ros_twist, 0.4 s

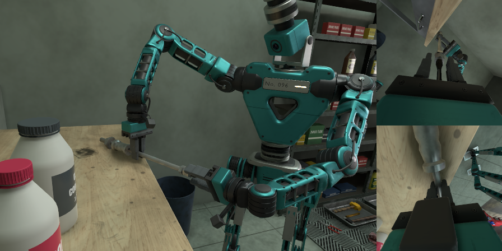R 392 -427 25, 1 3 -100, -96 29 0, 15. L 466 -189 43, -29 -95 -7, 46 -20 86, 38. Camera 1074 44 377, -88 -37 -28, -40 91 6

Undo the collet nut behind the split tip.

right_twist: {linear: {x: 0.000, y: 0.000, z: 0.000}, angular: {x: 0.00, y: 0.00, z: 0.00}}
right_gripper: {position: 0.000}
left_twist: {linear: {x: -0.008, y: -0.026, z: -0.001}, angular: {x: 0.00, y: 0.00, z: 0.00}}
left_gripper: {position: 0.038}
